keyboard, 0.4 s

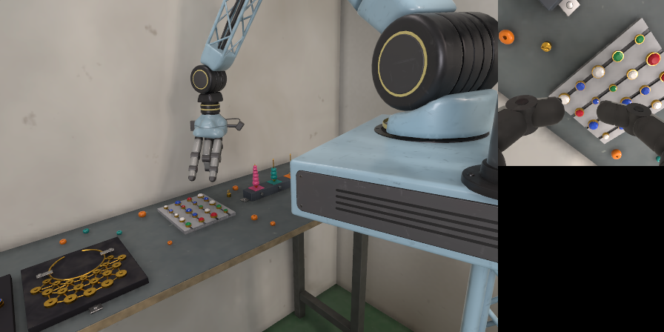R -138 332 1013, -5 100 -1, -14 -2 -99, 30, tips 0 -28 158, 30 124 157, 0 25 160, -30 124 157. Base. Camera 457, -2 31 95, 100 7 0

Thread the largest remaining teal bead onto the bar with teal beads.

> a87 f10 s36 e6 j2
